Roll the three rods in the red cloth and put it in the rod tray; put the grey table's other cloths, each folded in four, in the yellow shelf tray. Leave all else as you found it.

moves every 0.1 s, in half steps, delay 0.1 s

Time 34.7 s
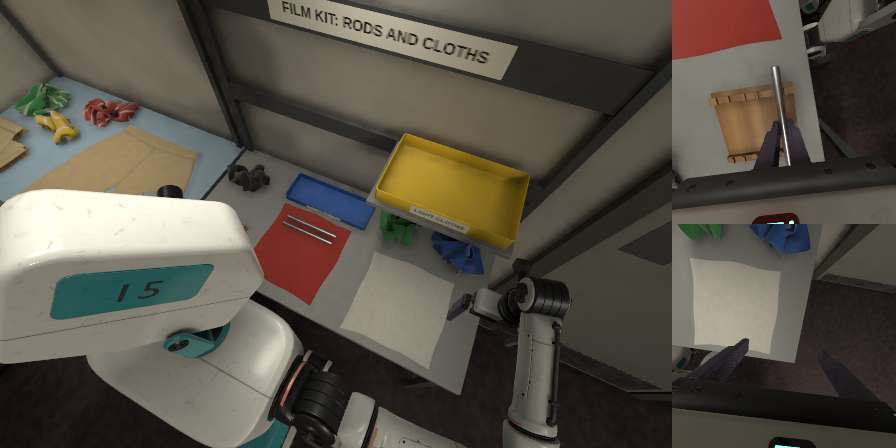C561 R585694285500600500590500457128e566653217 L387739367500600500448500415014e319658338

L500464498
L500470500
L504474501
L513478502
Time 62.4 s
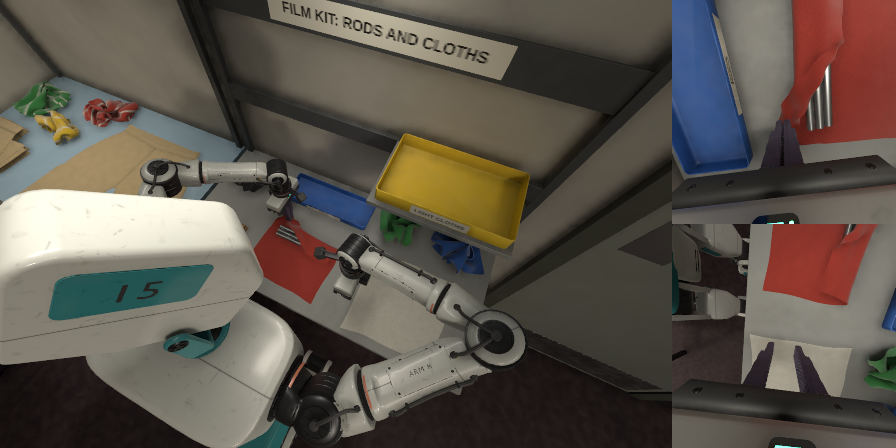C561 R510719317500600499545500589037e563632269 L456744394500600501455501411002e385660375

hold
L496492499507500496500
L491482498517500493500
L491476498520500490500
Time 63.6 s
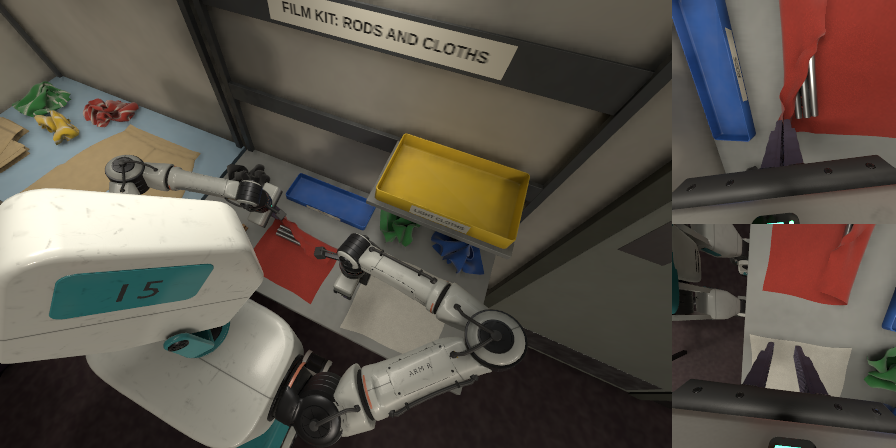C561 R510719318500600499545500589037e563632269 L450734389515594531458534416002e367654373

L482500481517500493500
L482502481515500493500
L482504481515500493500
L482506481516500491500
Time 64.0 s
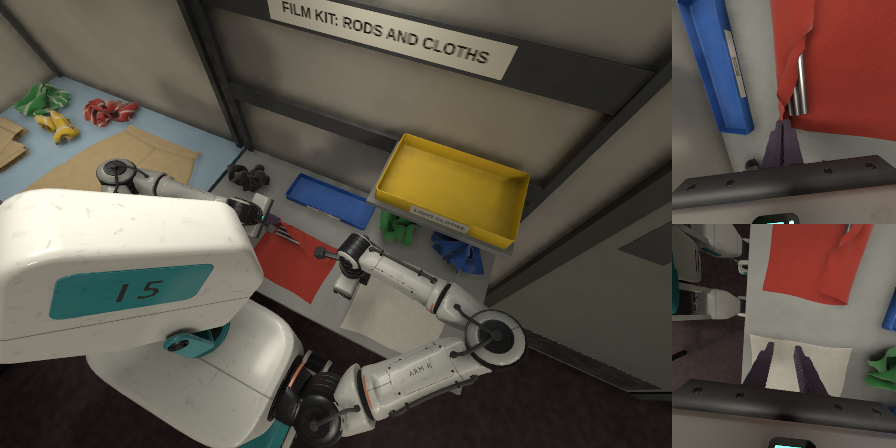C561 R510719317500600499545500589037e563632269 L446734385520588542460547421002e361656372

L484506481516500491500
L486506480513500493500
L486506482511500496500
L487510486511500496500
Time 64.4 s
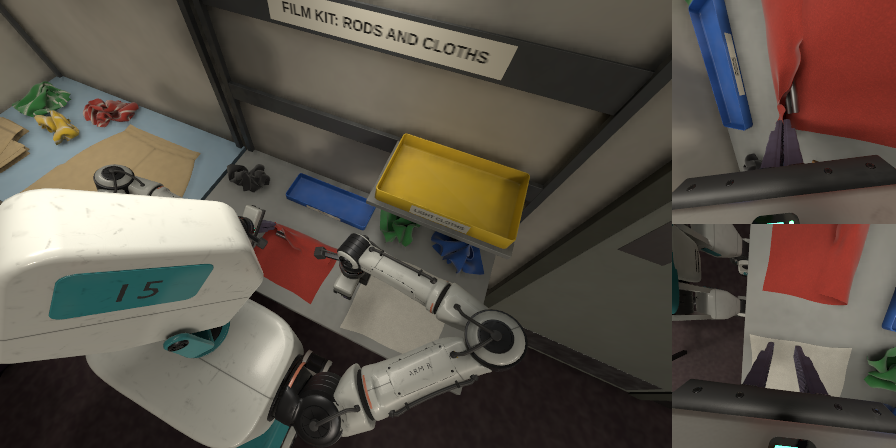C561 R510719317500600499545500589037e563632269 L443735381526582552463558427002e357659370

L489512486511500496500e498516498
L489512486511500496500e504514499
L491512487511500494500
L496508491
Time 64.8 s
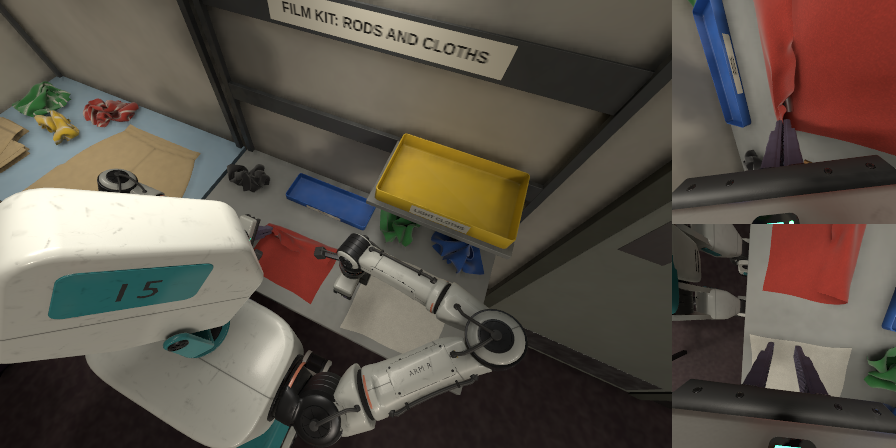C561 R510719317500600499545500589037e563632269 L440737378529576558466565432002e356663370

hold
hold
hold
hold
L500498500500500500510
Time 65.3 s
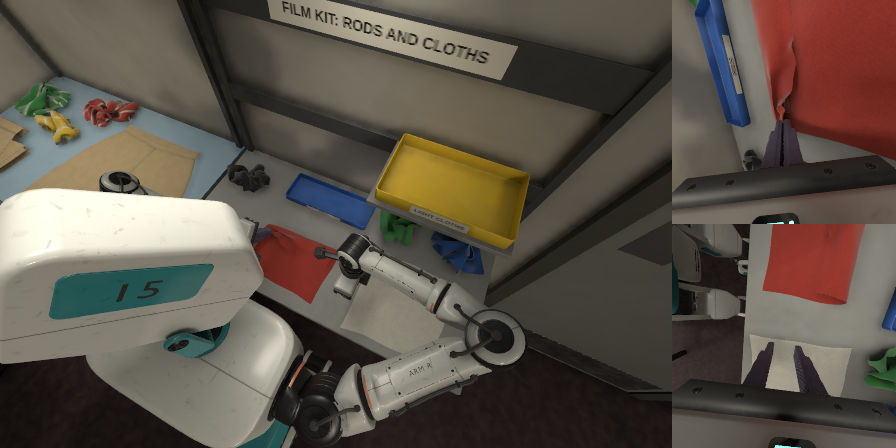C561 R510719318500600499545500589037e563632269 L440738377530575559466566433002e356665369

L500498500500500500520
L500498498
L497496496
L497496495495500503500
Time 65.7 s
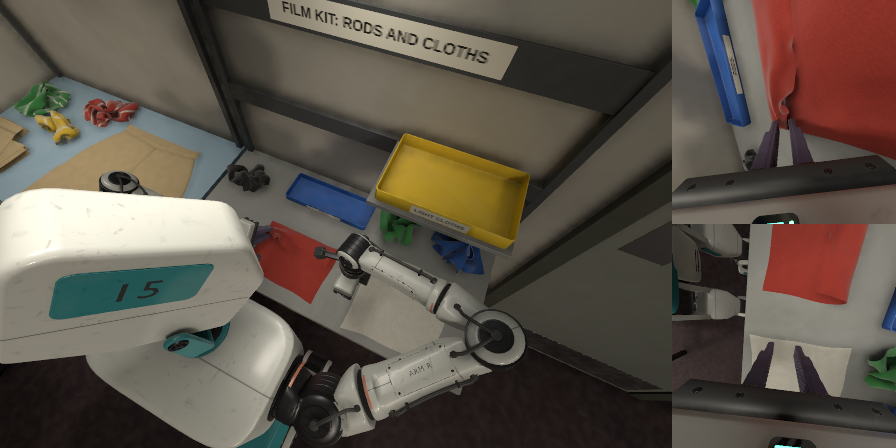C561 R510719318500600499545500589037e563632269 L440738377530575559466566433022e356664369

L496496491489500506500
L493494487487500507500
L491494484487500507500
L494496489
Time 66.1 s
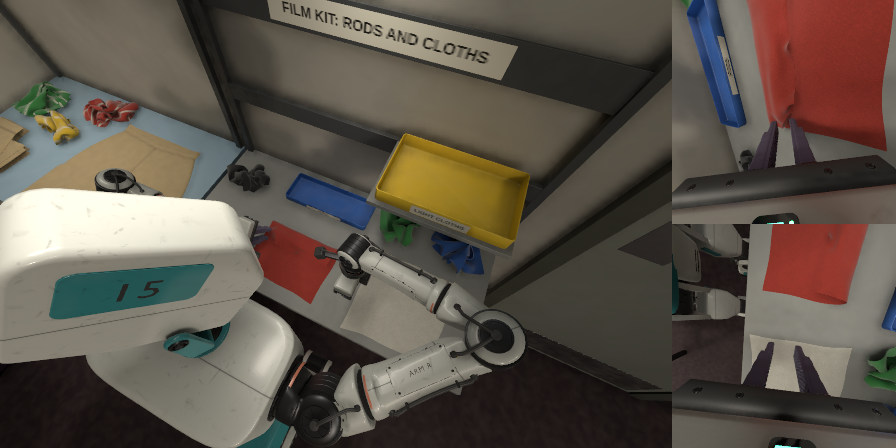C561 R510719318500600499545500589037e563632269 L438736374526580553464560428022e356662369

L499500494
L500502498498498500500
L500500500
L500500502500500500500
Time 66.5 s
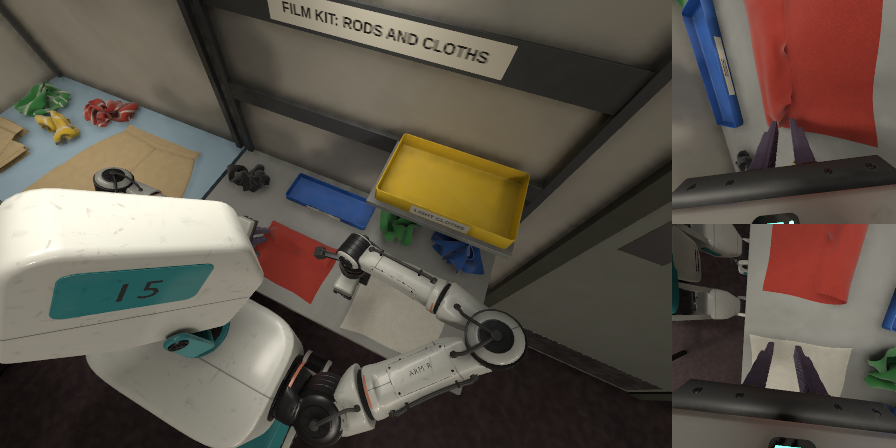C561 R510719317500600499545500589037e563632269 L438736373525582551464557426022e355661369

R498500500500500500496 L500496500498500500504
R482504504 L494482489487500507500
R467508507500500500493 L489466478476500511508
R455512509 L486468470470500514500
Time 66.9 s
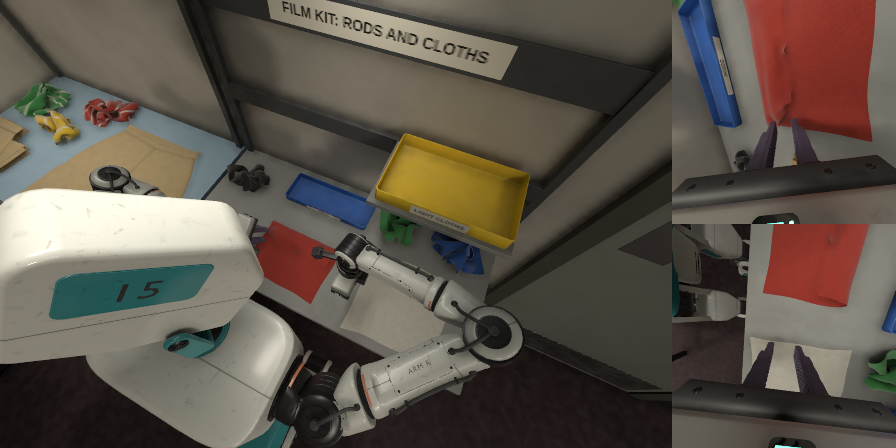C561 R508719318500600499545500589037e563632270 L437733372522586546462551423030e355659369

R449514512 L485478464470502514500
R438518514 L481490457470502514500
R424522515e454496575 L476500450470500514500e504484499
R414526517e443498581 L472508442472500514500
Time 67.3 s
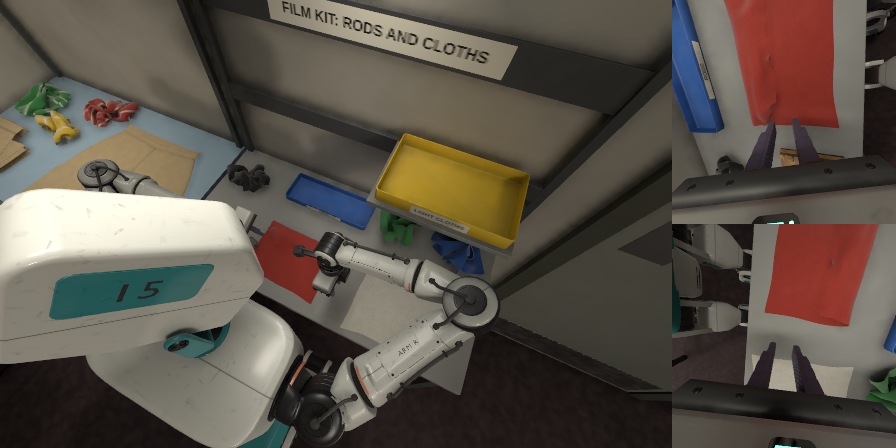C561 R495723321501600499545500589030e557631282 L433729363513596525457528414030e354653369

R410530518e435508582 L471512438472500514500
R421534514e440514569 L475516448472500514500
R439536510 L482520461474500513500
R462544505 L489530476484500509500
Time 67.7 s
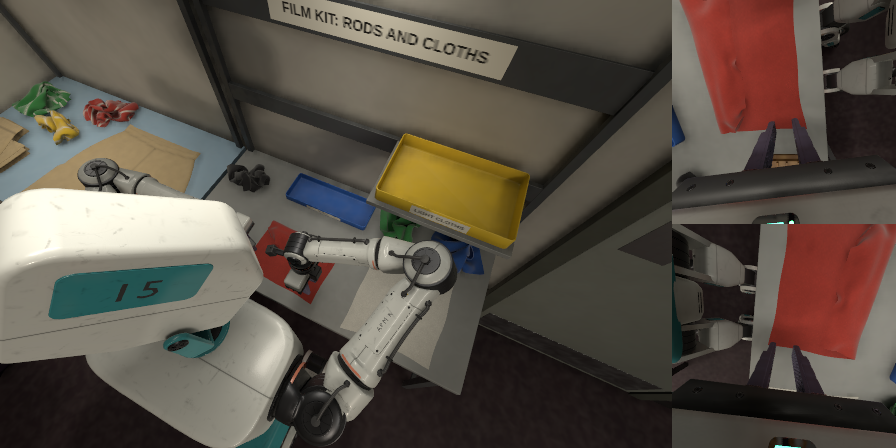C561 R477730324501600499545500589030e543632300 L428732351503600505455506411030e354652369

R480548502 L496538489
R494532499 L499526496
R498510498502500502500
hold
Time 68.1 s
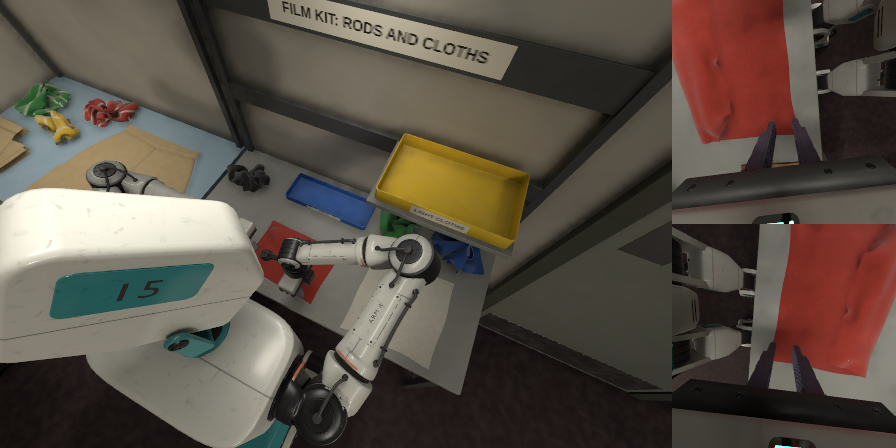C561 R473738325500600499545500589030e538637306 L427738349500600500455500411030e356655370

hold
hold
hold
R500512502 L500510498
R502522502 L498522498
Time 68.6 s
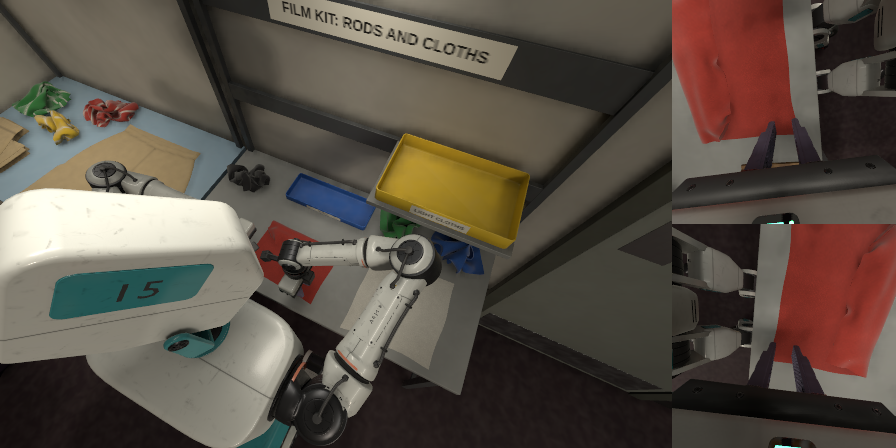C561 R473738325500600500545500589030e538637306 L427738349500600500455500411030e356655370

R502526500 L498526498
R500524500 L500524498
L500514498
R500504500
